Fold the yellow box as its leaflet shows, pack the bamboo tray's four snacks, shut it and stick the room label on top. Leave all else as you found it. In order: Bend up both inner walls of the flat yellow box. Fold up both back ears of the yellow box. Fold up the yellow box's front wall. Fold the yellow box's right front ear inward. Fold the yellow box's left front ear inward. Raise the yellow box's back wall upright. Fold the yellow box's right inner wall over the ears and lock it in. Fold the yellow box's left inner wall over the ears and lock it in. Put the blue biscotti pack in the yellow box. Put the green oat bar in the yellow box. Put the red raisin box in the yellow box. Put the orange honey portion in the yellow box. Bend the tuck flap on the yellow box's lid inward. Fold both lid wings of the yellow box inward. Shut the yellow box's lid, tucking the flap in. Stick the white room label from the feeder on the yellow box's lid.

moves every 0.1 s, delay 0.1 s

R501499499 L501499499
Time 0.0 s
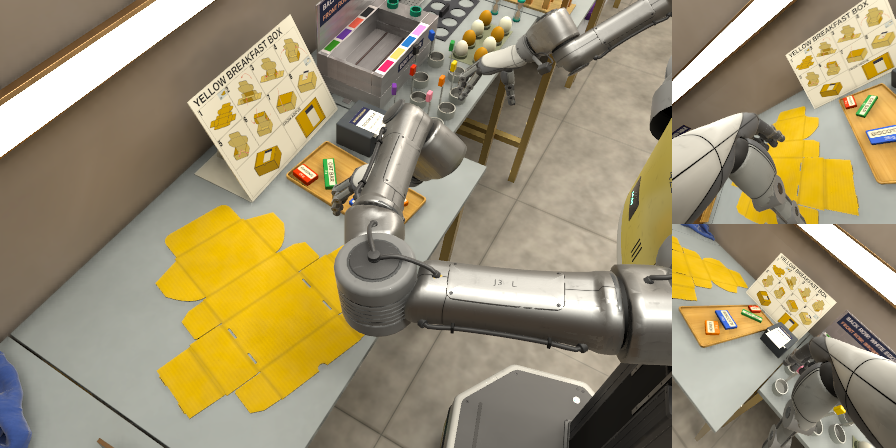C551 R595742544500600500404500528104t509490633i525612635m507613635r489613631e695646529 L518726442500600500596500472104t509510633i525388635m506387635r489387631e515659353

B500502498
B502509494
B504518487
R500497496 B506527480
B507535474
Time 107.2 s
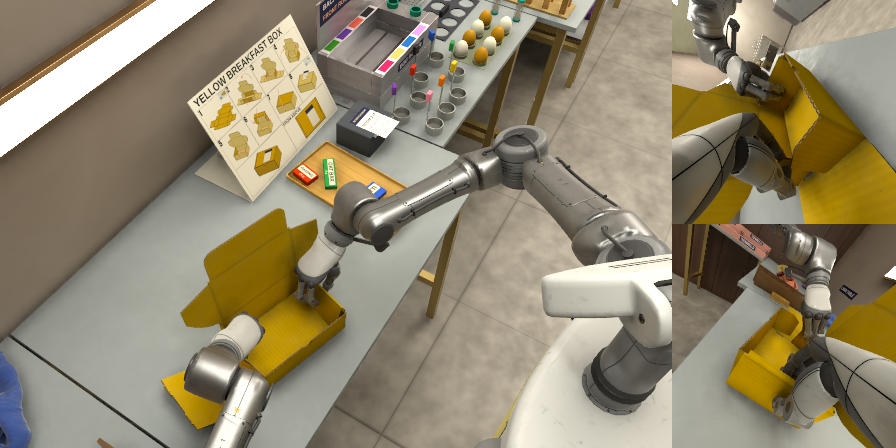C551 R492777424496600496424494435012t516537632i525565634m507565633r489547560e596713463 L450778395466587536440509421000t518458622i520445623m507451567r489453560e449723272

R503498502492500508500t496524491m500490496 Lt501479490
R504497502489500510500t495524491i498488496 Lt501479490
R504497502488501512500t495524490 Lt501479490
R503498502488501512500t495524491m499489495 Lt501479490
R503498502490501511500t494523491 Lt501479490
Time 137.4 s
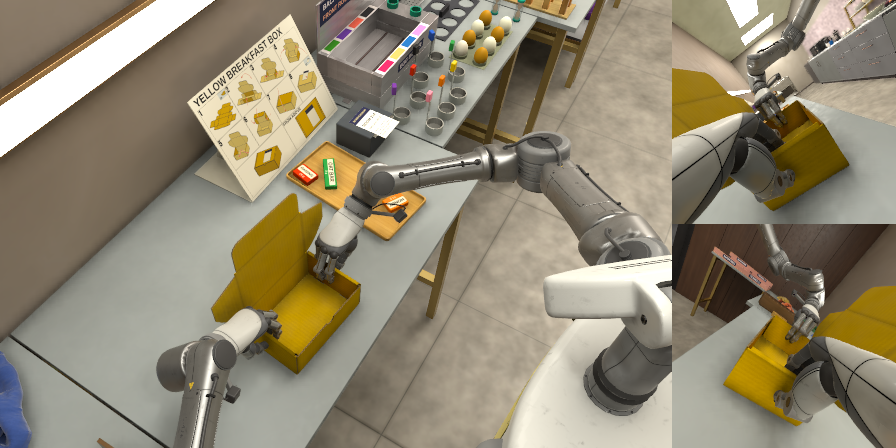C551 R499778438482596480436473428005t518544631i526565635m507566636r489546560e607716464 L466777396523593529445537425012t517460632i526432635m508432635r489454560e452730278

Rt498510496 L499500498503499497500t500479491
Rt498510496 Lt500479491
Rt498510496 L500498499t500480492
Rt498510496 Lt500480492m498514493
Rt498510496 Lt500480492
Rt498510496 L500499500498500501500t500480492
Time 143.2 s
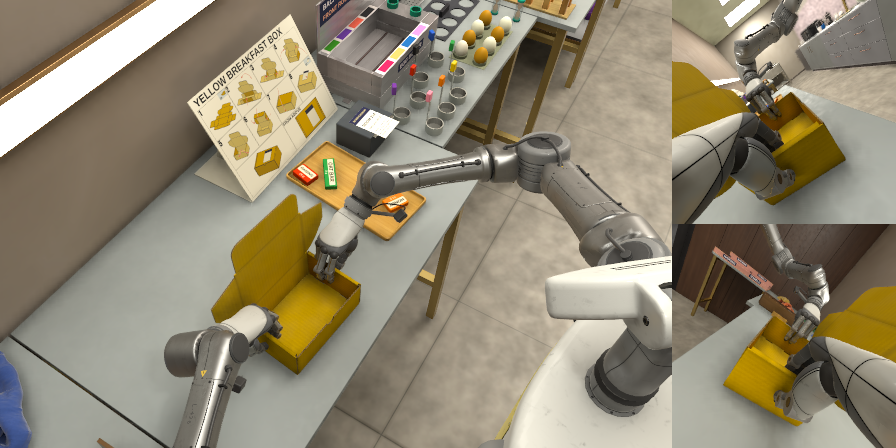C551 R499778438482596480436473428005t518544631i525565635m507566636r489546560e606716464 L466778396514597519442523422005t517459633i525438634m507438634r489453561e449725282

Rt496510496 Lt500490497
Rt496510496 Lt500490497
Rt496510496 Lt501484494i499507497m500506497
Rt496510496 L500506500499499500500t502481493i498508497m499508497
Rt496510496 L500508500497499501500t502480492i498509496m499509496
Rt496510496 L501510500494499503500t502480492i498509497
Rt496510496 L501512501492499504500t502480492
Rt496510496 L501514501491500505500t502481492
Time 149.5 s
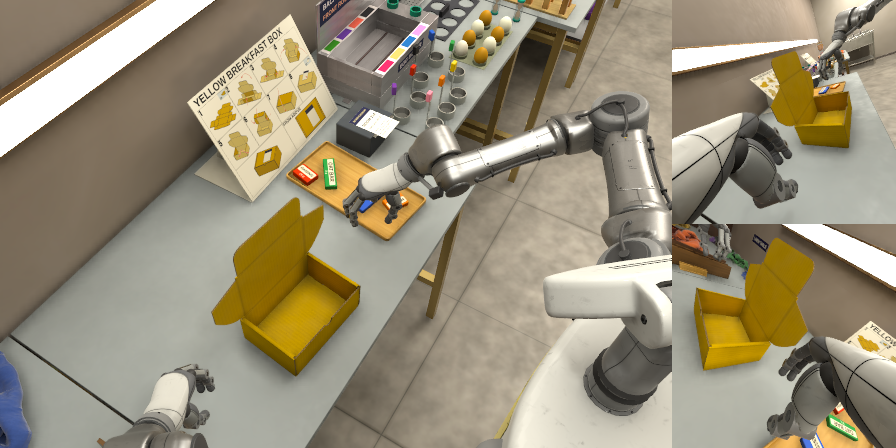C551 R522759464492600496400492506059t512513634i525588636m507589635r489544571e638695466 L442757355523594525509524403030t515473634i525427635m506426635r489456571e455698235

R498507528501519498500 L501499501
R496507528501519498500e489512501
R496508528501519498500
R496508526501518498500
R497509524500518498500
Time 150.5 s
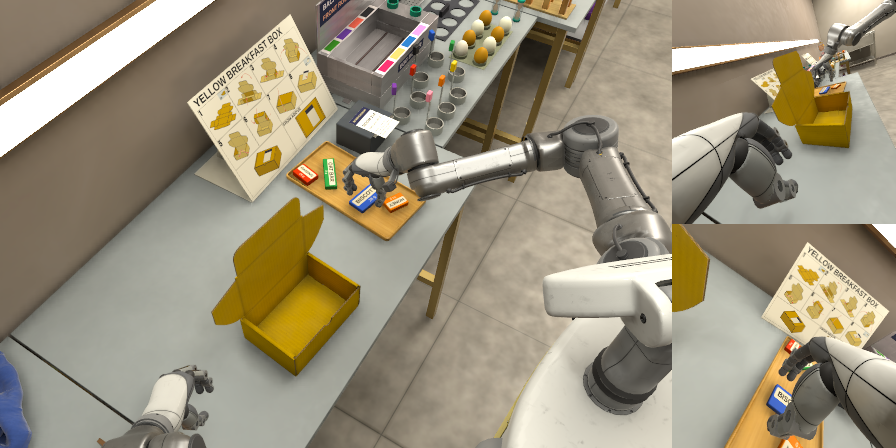C551 R518772488500600499428500569059t512513634i525588636m507589635r489544571e626711465 L442757355522594525509524403030t515473634i525427635m506426635r489456571e455698235

R500505499
hold
hold
B500499500
B501490504
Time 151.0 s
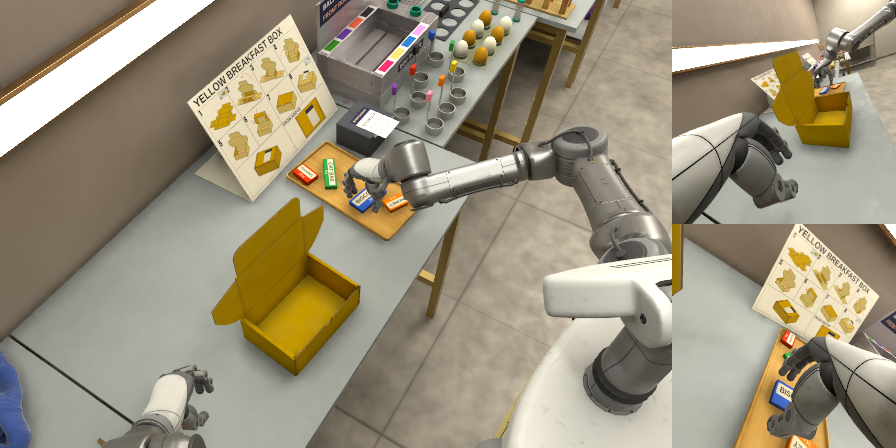C551 R518774488500600500431500572059t512513634i525588636m507589635r489544571e625713465 L442757355522594525509524403030t515473634i525427635m506426635r489456571e455698235

B502476510
B503461516
B504455518
B504457517
B503469512
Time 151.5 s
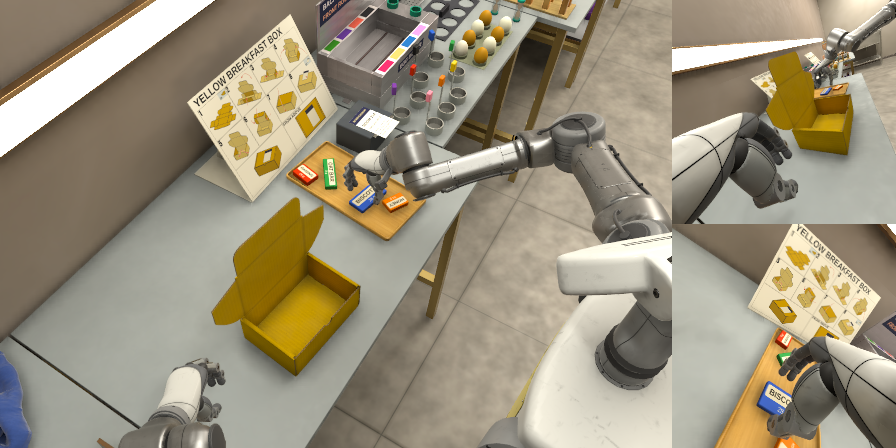C551 R520774498500600500428500569059t512513634i525588636m507589635r489544571e628713481 L450756362521594526513524404030t515473634i525427635m506426635r489456571e470698243

hold
hold
hold
hold
hold
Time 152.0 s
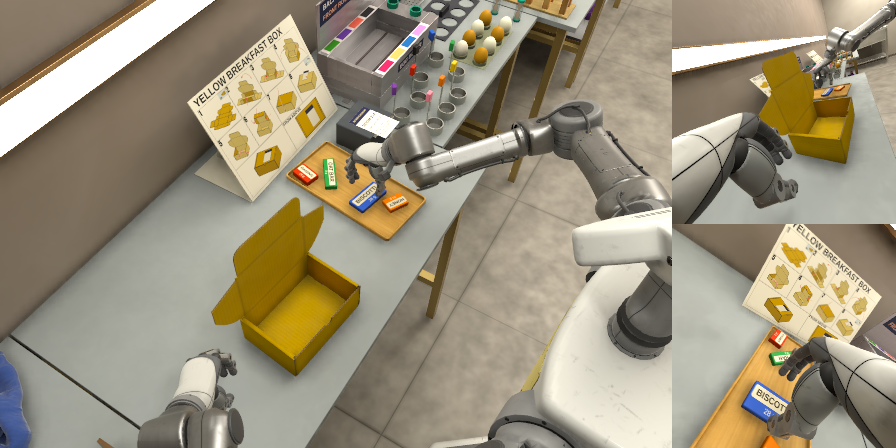C551 R519773500500600501427500568059t512513634i525588636m507589635r489544571e628713484 L452757362521594527515524404030t515473634i525427635m506426635r489456571e473698244

hold
hold
hold
hold
hold
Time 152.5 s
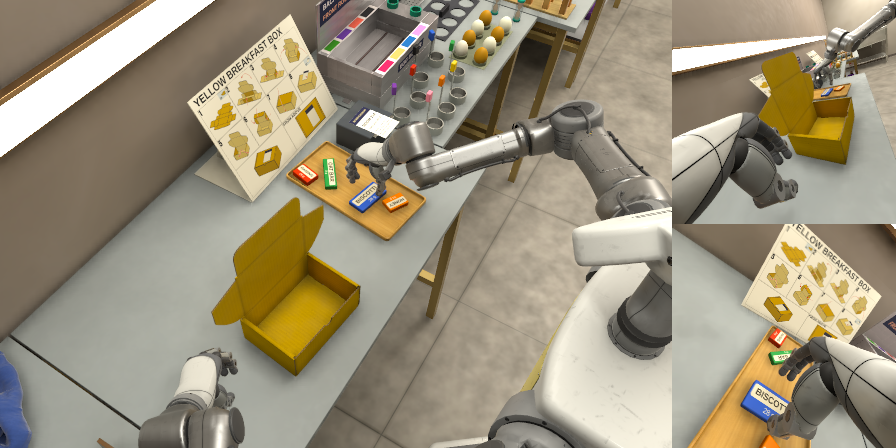C551 R520774501500600500427500568059t512513634i525588636m507589635r489544571e628713484 L452757363521594526515524404030t515473634i525427635m506426635r489456571e473698245

R501501500
R502511503
R503522506
R503524505
R502520502
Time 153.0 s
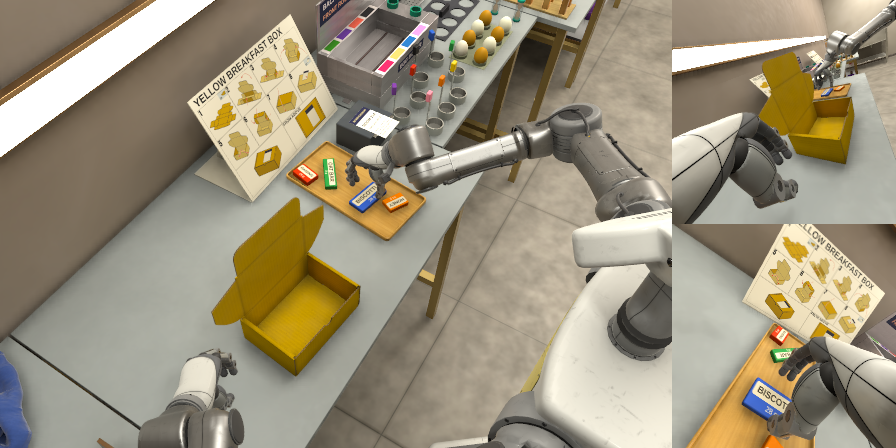C551 R521781503500600500427500568059t512513634i525588636m507589635r489544571e628717483 L452757363521594526515524404030t515473634i525427635m506426635r489456571e473698245

R501515499
R501510499
R502505500
hold
hold
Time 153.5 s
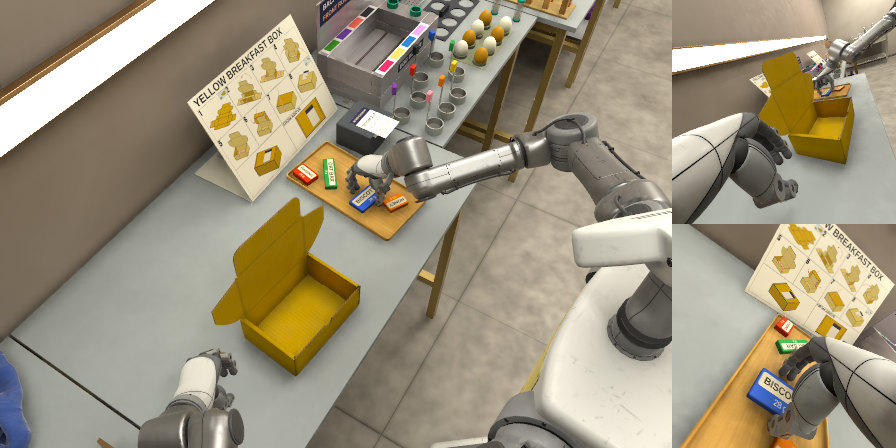C551 R521786503500600500427500568060t512513634i525589636m507589635r489544571e628720482 L452757363521594526515524404030t515473634i525427635m506426635r489456571e473698245

Ri500501500
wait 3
R500498500i501501499
hold
R501499500
Ri500500501
Rt501504500i499496501m500497500
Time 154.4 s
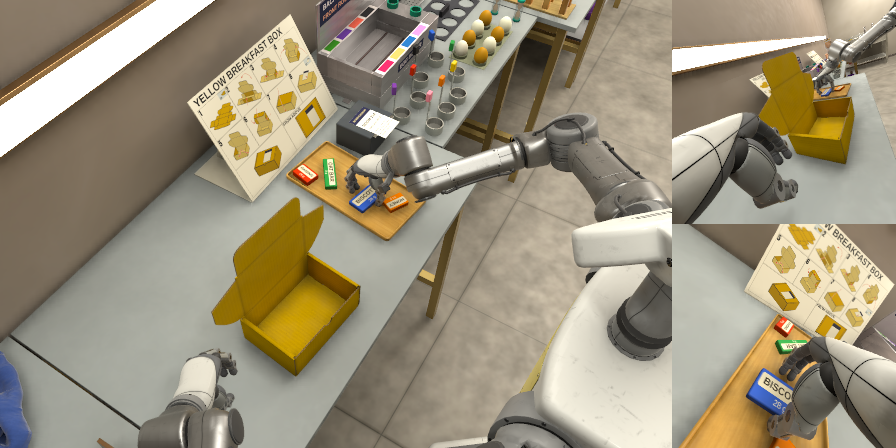C551 R521786503500600500427500568060t512513634i526590635m507589635r489544571e628720482 L452757363521594526515524404030t515473634i525427635m506426635r489456571e473698245

Rt501507500i499492500m500493500
Rt502510500i500489500m500490500
Rt502511500i500489500m500489500
Rt500502500i500499500m499499500
Rt500506499i499499499m499500499r500500497
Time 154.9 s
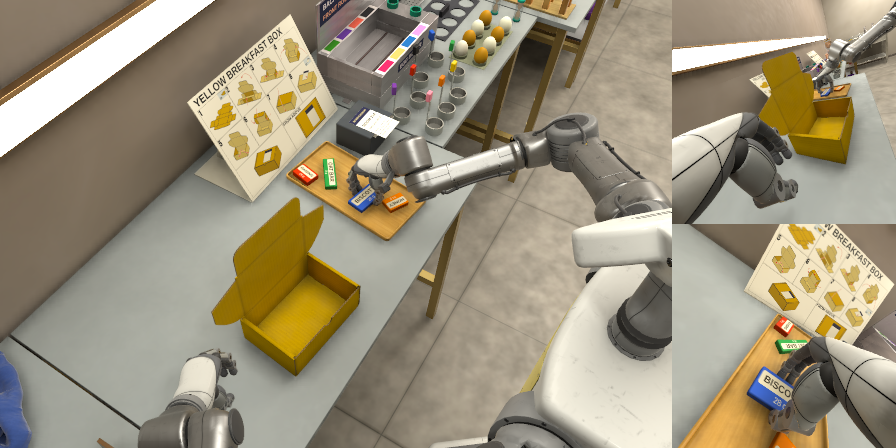C551 R521786503500600500427500568044t513519634i526580636m507580636r489544571e628720482 L452757363521594526515524404030t515473634i525427635m506426635r489456571e473698245

Rt500506499
Rt501508499i500495499m500496499r500500497
Rt500507499r500500497
Rt500506499r500500497
Rt500507499r500500497
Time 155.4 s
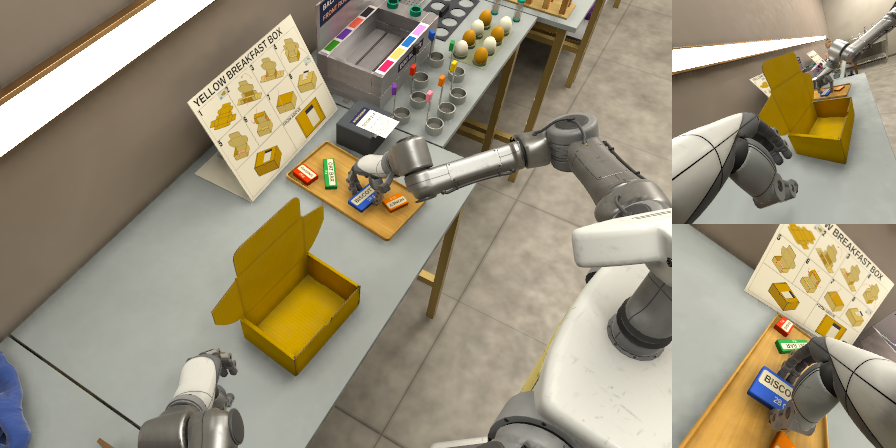C551 R521786503500600500427500568044t514521634i526581635m507581635r489544566e628720482 L452757363521594526515524404030t515473634i525427635m506426635r489456571e473698245

R501497500t500507499r500501497
R501494499
R500483498500496500500t500507499r500501498
R498467497500488500500t500507499r500501498
R498458491500482500500t500507499e505465510
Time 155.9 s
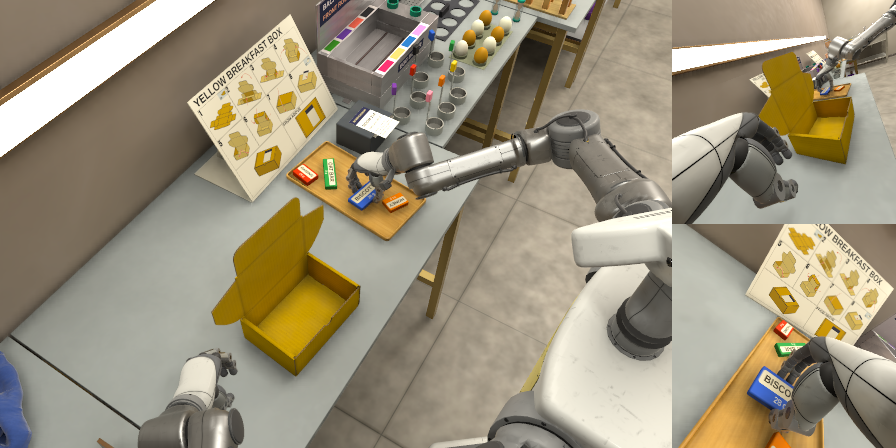C551 R520779502500600500422500563044t514520634i526580635m507581635r489545563e629715483 L452757363521594526515524404030t515473634i525427635m506426635r489456571e473698245

R499460482500480500500t500507499
R502467471500480500500t500507499i499496500
R504475459499480500500t500507499
R505481451499481500500t500507499
R505483447499481500500t500507499
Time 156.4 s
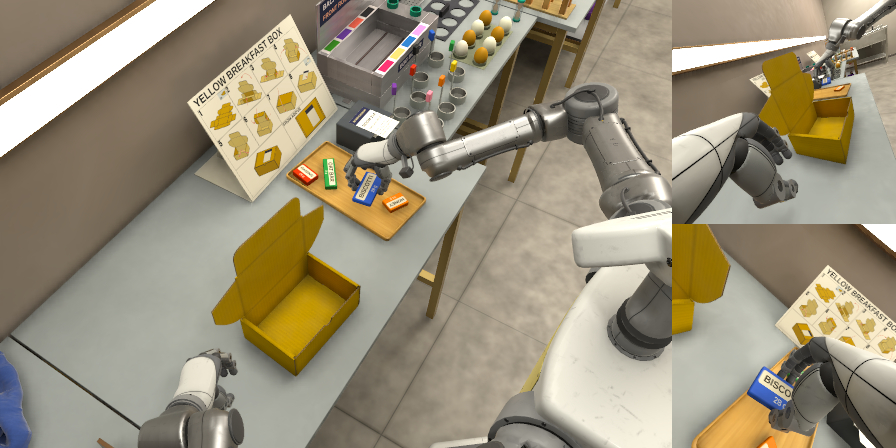C551 R521764486500600501405500532044t514520634i525581636m507581635r489546562e634702486 L452757363521594526515524404030t515473634i525427635m506426635r489456571e473698245

R505484447499480500500t500507499
R503485447499480500500t500507499
R499488448499480500500t500507499
R493490451499480500500t499507499
R485493453499480500500t499507499
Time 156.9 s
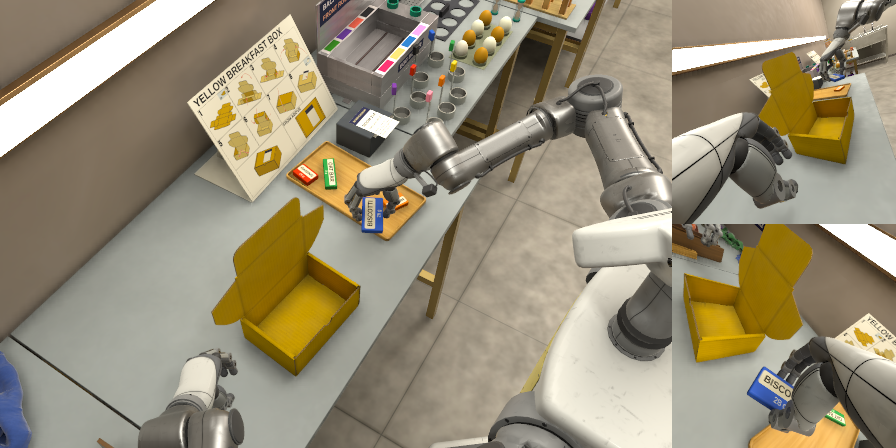C551 R521757460499600500400500497044t514520634i525581636m507581635r489546562e631699487 L452757363521594526515524404030t515473634i525427635m506426635r489456571e473698245

R479496456499480500500t499507499e463499501
R474498458500480500500t499507499
R470499460500481500500t499507499
R468499460499481500500t499507499
R468500460499480500500t499507499
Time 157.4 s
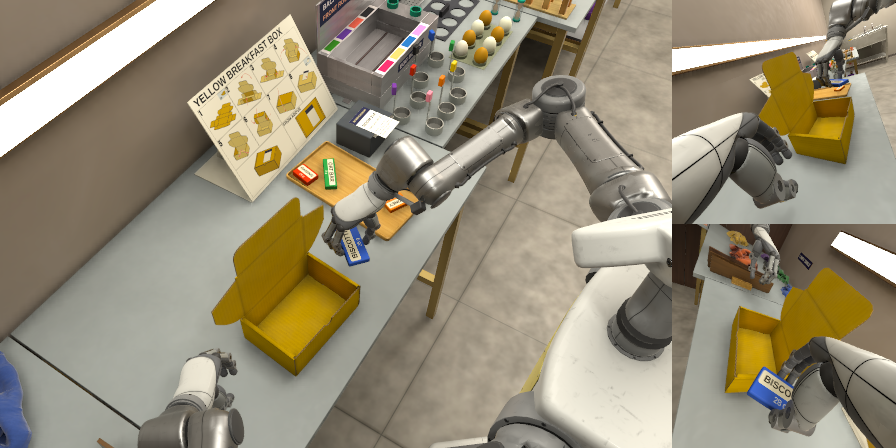C551 R507756438500600500407500463044t514520634i525580636m507581635r489546562e610700486 L452757363521594526515524404030t515473634i525427635m506426635r489456571e473698245

R468500461500480500500t499507499
R468500461500481500500t499507499
R468499461500481501500t499507499
R468500461500481501500t499507499
R470504465500482501500t499507499
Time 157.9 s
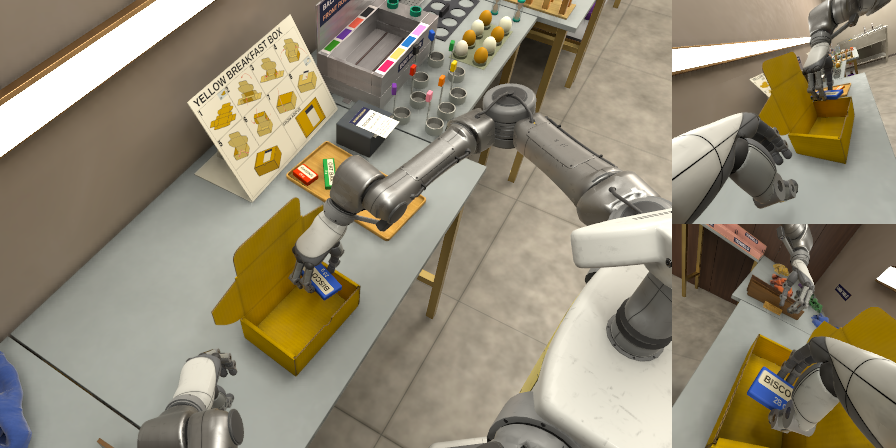C551 R490757418500600500426501433044t514520634i525580636m507581635r489546562e584700478 L452757363521594526515524404030t515473634i525427635m506426635r489456571e473698245

R474509470499485501500t499507499
R480520480499489501500t499507499
R488534492500494500500t499507499e483518485
R493544501t499507499e491523488
R495547504500500501500t498507499e495526489
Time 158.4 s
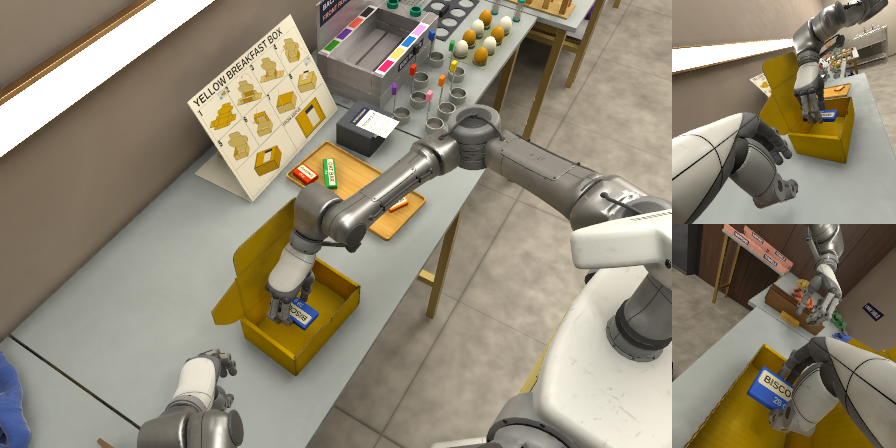C551 R479773409501600500439501421044t514520634i525580636m507581635r489546562e571707469 L452757363521594526515524404030t515473634i525427635m506426635r489456571e473698245

R497542503t498507499
R500530502t498507499
R501518501t498508499
R502510501t498508499
R502506500t498507499
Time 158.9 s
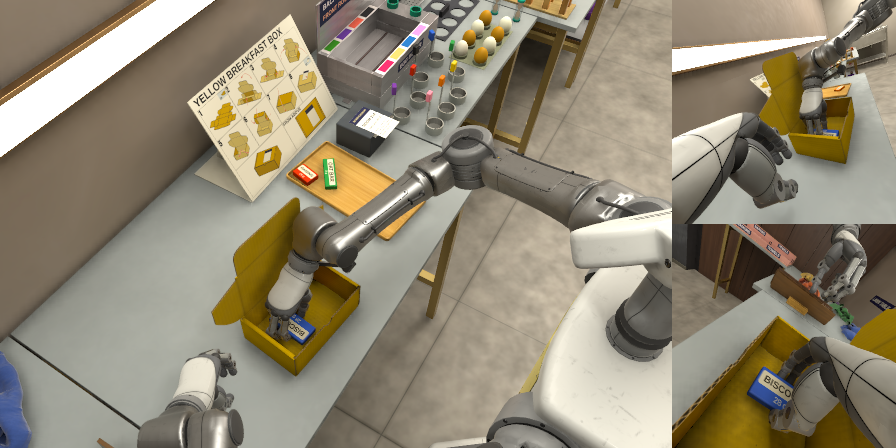C551 R478785410500600500439500421044t514520634i525580636m507581635r489546562e570716466 L452757363521594526515524404030t515473634i525427635m506426635r489456571e473698244

Rt498507499
Rt498507499
Rt498507499
Rt498507499
Rt498507499
Rt498506499i500497499m500498500
Rt499502500i500499500m500499500
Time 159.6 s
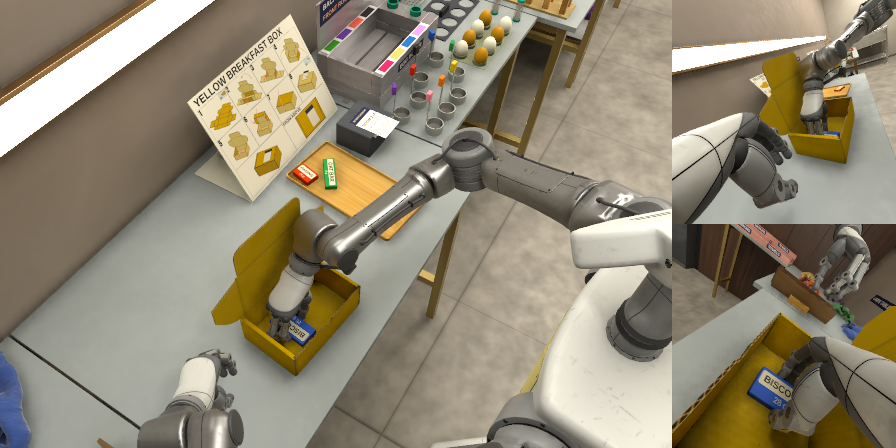C551 R478786410500600500439500421044t514520634i525580636m507581635r489546562e570716465 L452757363521594526515524404030t515473634i525427635m506426635r489456571e473698244

Rt500499500i500501500m500501500
hold
Rt500499500i500501500m500501500
Rt500499500i500501500m500501500
Rt500497500i500503500m500503500
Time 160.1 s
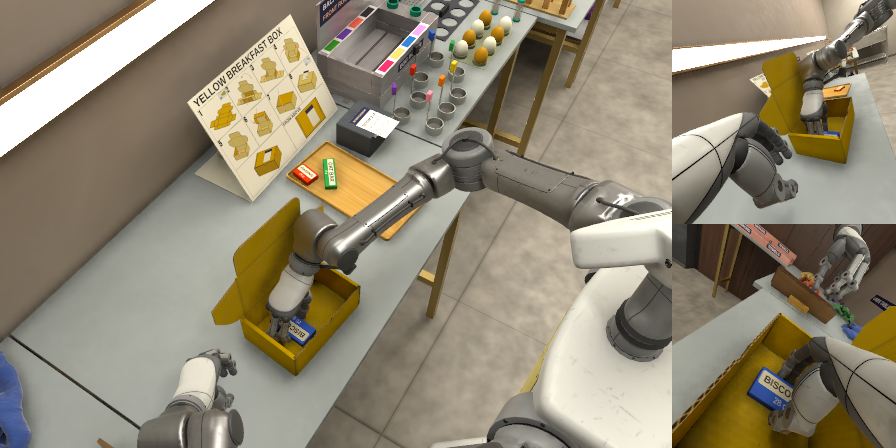C551 R478786410500600500439500421048t513518634i525582636m507582635r489546562e570716465 L452757363521594526515524404030t515473634i525427635m506426635r489456571e473698244

Ri500503500m500503500
Ri500503500r500499503
Rr500499505
Rr500498507
Rr500499506
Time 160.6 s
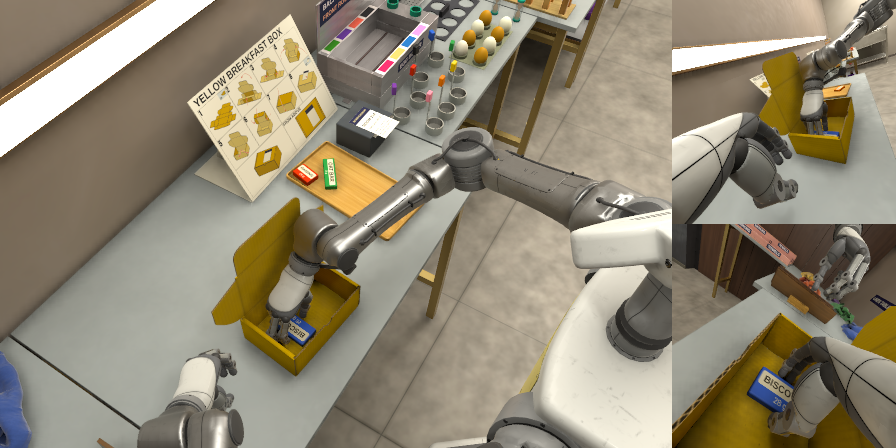C551 R478786410500600500439500421053t513516634i525586636m507585635r489544568e570716465 L452757363521594526515524404030t515473634i525427635m506426635r489456571e473698244

hold
R501498500r500500502
R501497500
R502492500r500500501
R502486500
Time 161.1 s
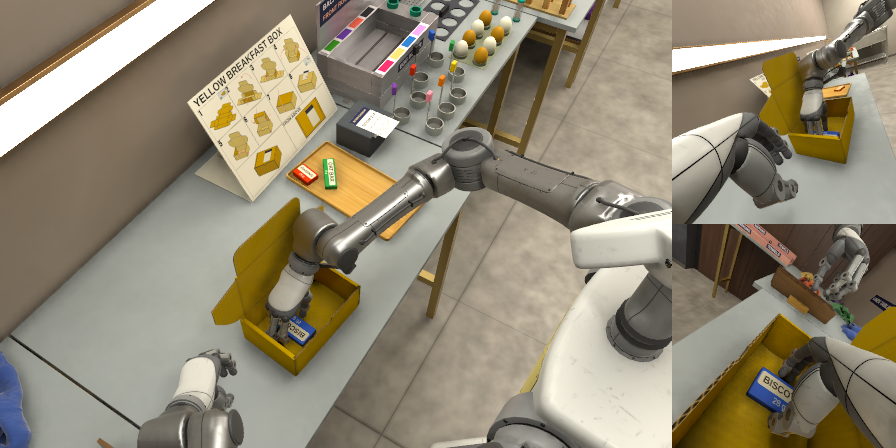C551 R478784410500600500439500421053t513516634i525586636m507585635r489544571e570715466 L452757363521594526515524404030t515473634i525427635m506426635r489456571e473698244

R501475500
R502466500
R505455498500503500500
R509451496500506500500e505473511
R514455502500508500500e510474513
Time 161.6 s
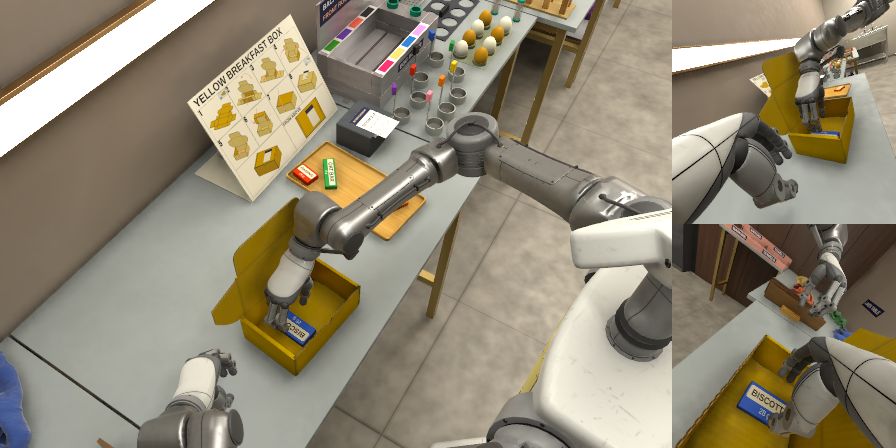C551 R480766409500600500435500424053t513516634i525586636m507585635r489544571e572706470 L452757363521594526515524404030t515473634i525427635m506426635r489456571e473698244

R520465511500508500500
R529479526500508500500
R536492539500508499500
R540499545499508499500
R540499546499508500500
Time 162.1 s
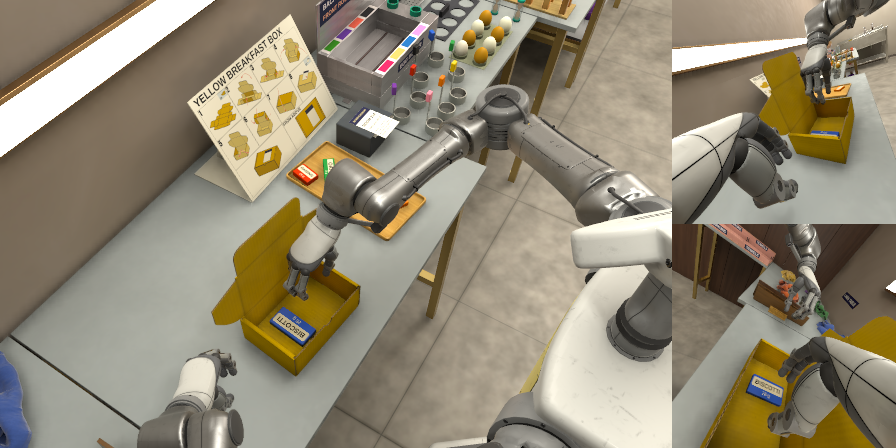C551 R494757423500600500425500434053t513516634i525586636m507585635r489544571e591699481 L452757363521594527515524404030t515473634i525427635m506426635r489456571e473698245

R540499546500508500500e551490516
R540499546500508499500e551487513
R540500546500508499500e549488509
R539499546500508499500e548488506
R537500546500508499500e543488503
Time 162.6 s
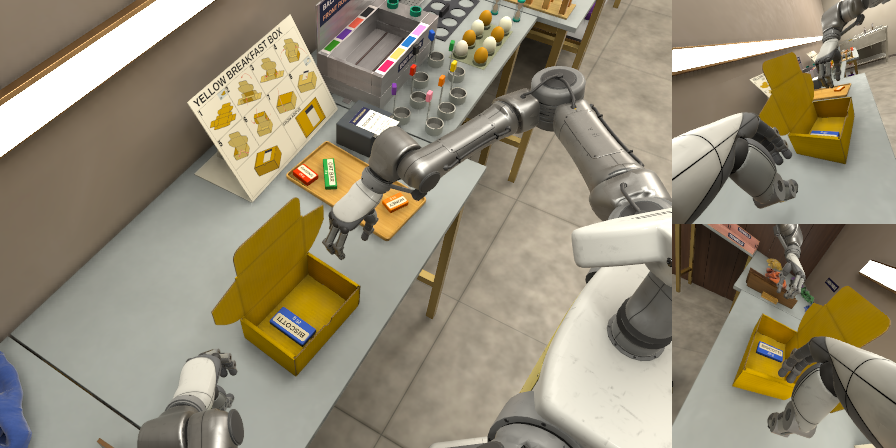C551 R514756447500600500416500446053t513516634i525586636m507585635r489544571e618693487 L452757363521594527515524404030t515473634i525427635m506426635r489456571e473698245

R531500546500508500500e539489501
R519501548500509500500e525490500
R507503549500509499500
R493504550500508499500
R484506552501508500500
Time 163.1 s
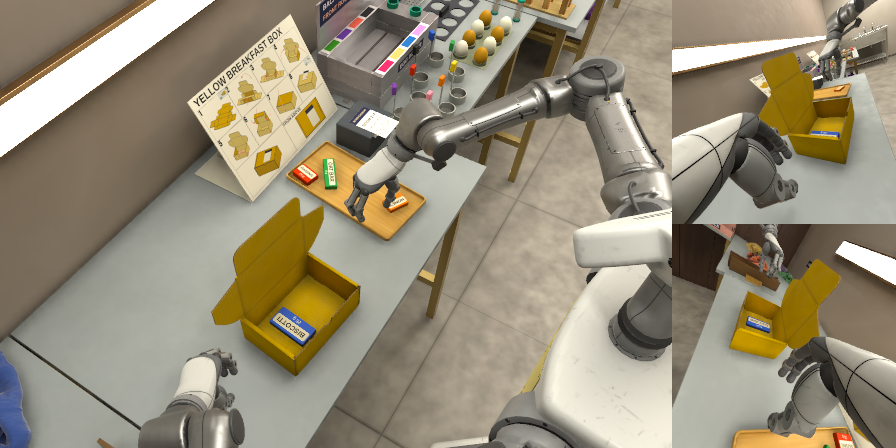C551 R522758473500600499409500459053t513516634i525586636m507585635r489544571e630689488 L452757363521594526515524404030t515473634i525427635m506426635r489456571e473698245

R477506552501508500500
R475506553501508500500
R474506552501508500500
R474506552501509500500e462510497
R474506553501509500500e459510494
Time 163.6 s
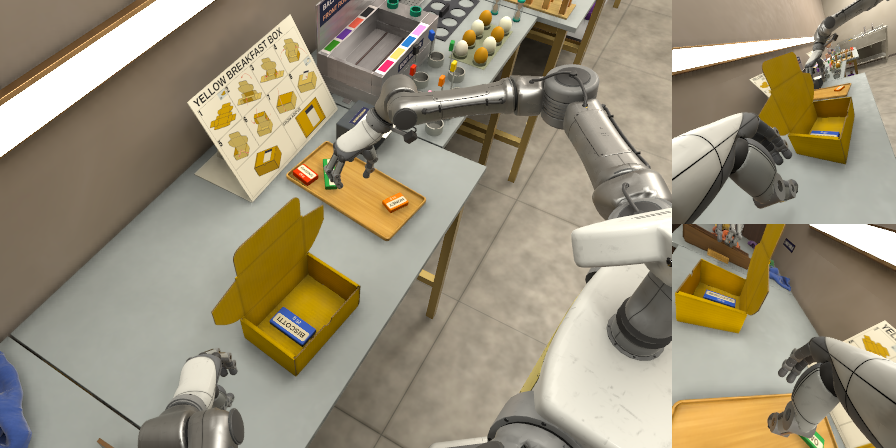C551 R509762500500600499404500473053t513516634i525586636m507585635r489544571e615695487 L452757363521594526515524404030t515473634i525427635m506426635r489456571e473698245

R474506552502508500500e452511492
R477510548502508501500e451513490
R481515542502508501500
R487523534501509500500
R493528524501508500500
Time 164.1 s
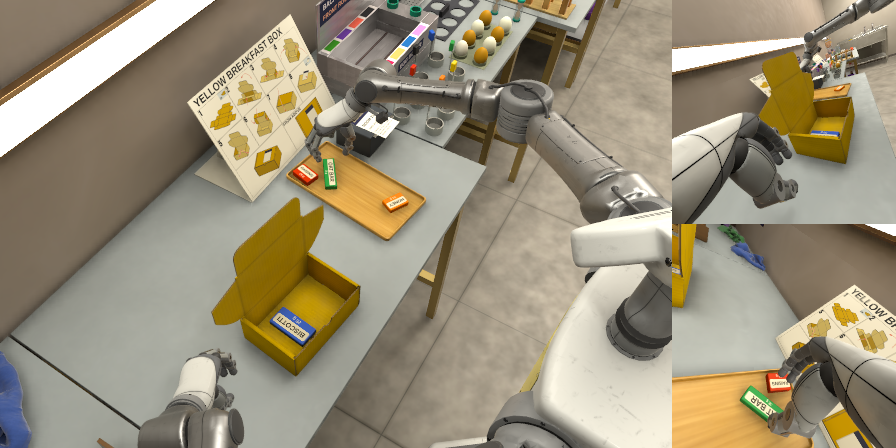C551 R498769524500600498401500487053t513516634i525586636m507585635r489544571e593701481 L452757363521594526515524404030t515473634i525427635m506426635r489456571e473698244

R498521512502505500500
R500509504
hold
hold
hold
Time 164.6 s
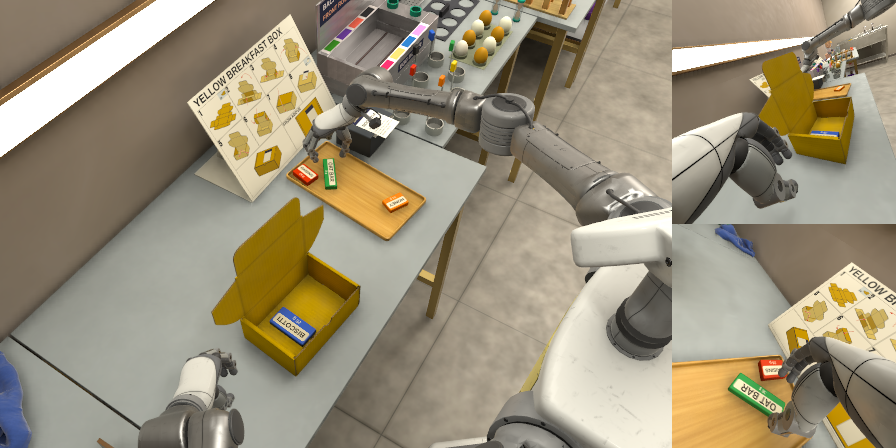C551 R497774528500600500400500492053t513516634i525586636m507585635r489544571e588705479 L452757363521594526515524404030t515473634i525427635m506426635r489456571e473698244

hold
R501499498
R501498497
hold
hold
hold
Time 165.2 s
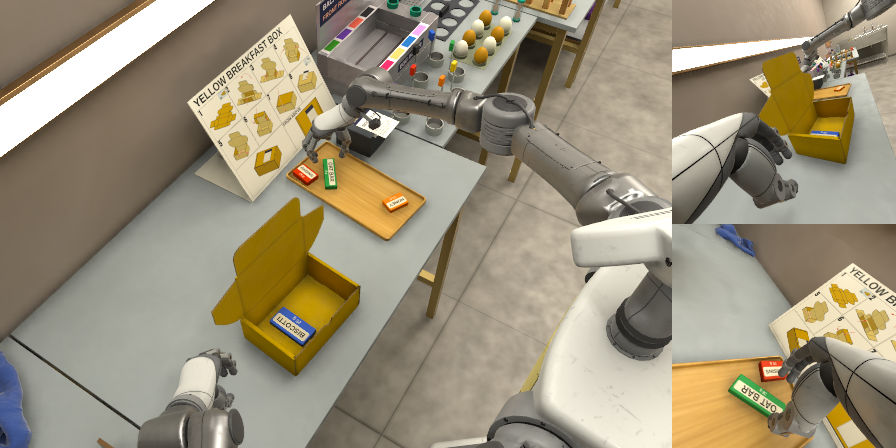C551 R497774527500600500400500492053t513516634i525586636m507585635r489544571e589705479 L452757363521594526515524404030t515473634i525427635m506426635r489456571e473698244

R501504498t501504500i500496500m500496500
R501509497500501500500t500502500i500499500m500499500
R501512497t500507499i500497499m500497499r500500498
R501512497t500502500i500498500m500498500r500499500
R501515497i500499500m500499500r500499500
R502516498t500504500i500497500m500497500r500500499
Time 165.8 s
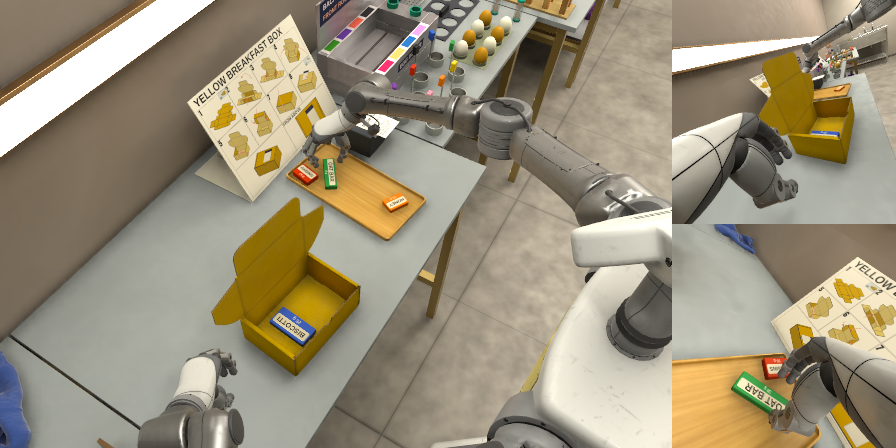C551 R496780527500600500400500492045t514521634i525582635m507582635r489543571e587708477 L452757363521594526515524404030t515473634i525427635m506426635r489456571e473698244

R502514499t500499500i501500500m500500501r500501500
R502510498t500504500i500498500m500498500
Rt500499500m500500501
Ri500499500m500499500r500500501
R502499499
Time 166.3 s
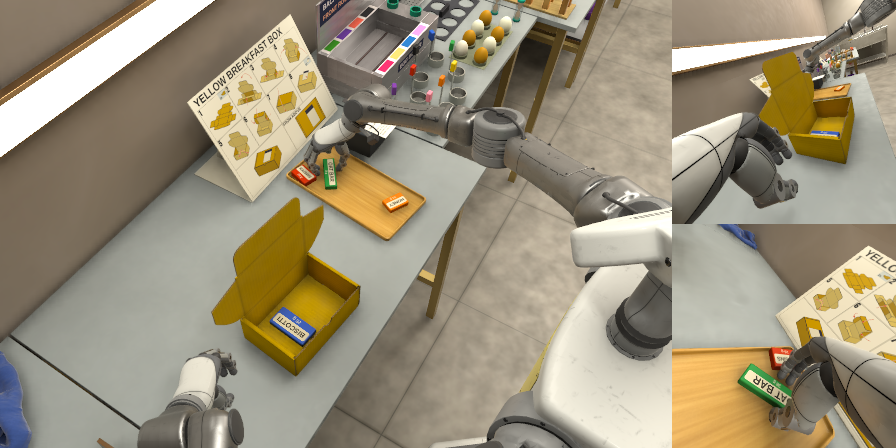C551 R497786526500600500400500492041t514522634i526580635m507580636r489544571e585711476 L452757363521594526515524404030t515473634i525427635m506426635r489456571e473698244

Rm500500499
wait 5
Ri499501500
hold
hold
Rt500503500i500497500m500497500
Rt501506500i501493500m500494500
Rt502509500i501490500m500491500
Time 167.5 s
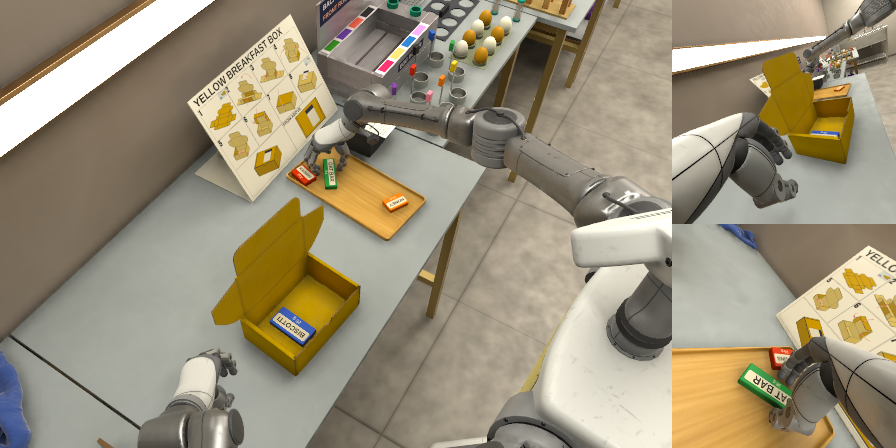C551 R497786526500600500400500492040t514523634i525579635m507579635r489544571e585711476 L452757363521594526515524404030t515473634i525427635m506426635r489456571e473698244

Rt502510500i500489500m500490500
Rt500504500i499499500m500499500r500500499
Rt500506498i499500499m500500499r500500497
R502499499t500506498
Rt501508498i500495499m500495499r500500497
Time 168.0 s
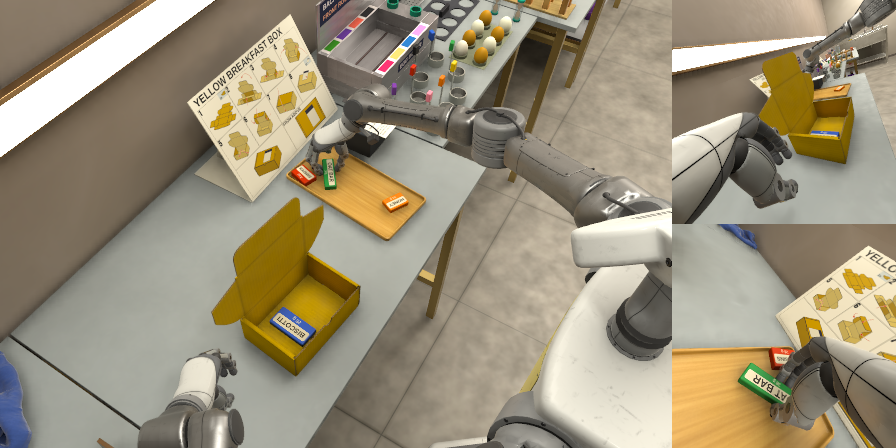C551 R497786527500600500400500492029t515529634i525574635m507574635r489544570e585711476 L452757363521594526515524404030t515473634i525427635m506426635r489456571e473698244

Rt500507499i500494499m500494499r500500497
Rt500507499r500500497
Rt500508499r500500497
R502497498t500508498r500501497
R502494498t500508498r500501497
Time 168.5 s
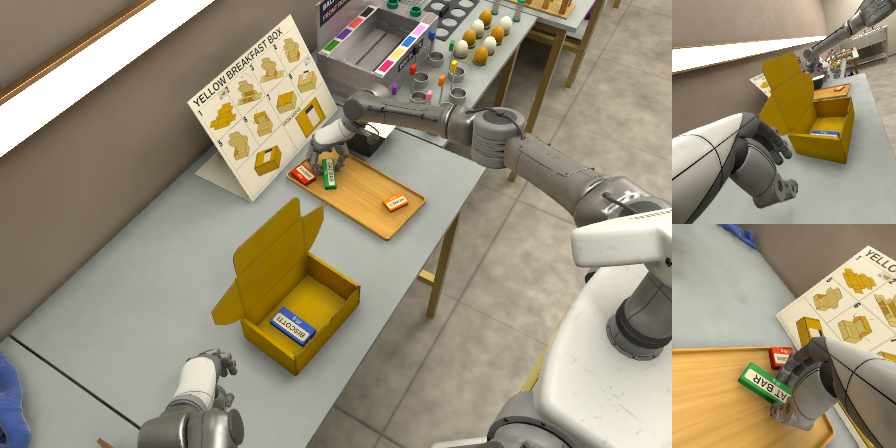C551 R497786527500600500400500492027t515528634i526572635m507572635r489544565e585711476 L452757363521594526515524404030t515473634i525427635m506426635r489456571e473698244

R503482496500498500500
R504466492500494500500e511481509
R507458486500492501500t500508499r500501499e519478514
R511460478500491501500t500508499e526478515
R516470469499491500500t500508499e532483513
